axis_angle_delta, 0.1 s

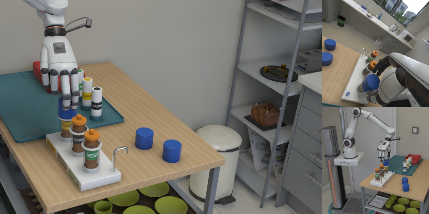R 507 -159 179, 2 -1 -100, -48 -88 0, 67, tips 21 22 177, 34 110 178, 9 110 178, -14 57 93, -30 56 82. Base. Camera -385 -1318 915, 67 58 -46, 68 -73 8

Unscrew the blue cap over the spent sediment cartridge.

position: 0.1 0.0 -0.3; rotation: 0.04 0.02 -1.00 26.1; gripper: 6.7; thumb: 0.0 -0.1 0.0; index: -0.1 0.0 0.0; middle: 0.0 0.0 0.0; ring: 0.0 0.0 0.0; little: 0.0 0.0 0.2
base: 0.0 0.0 0.0
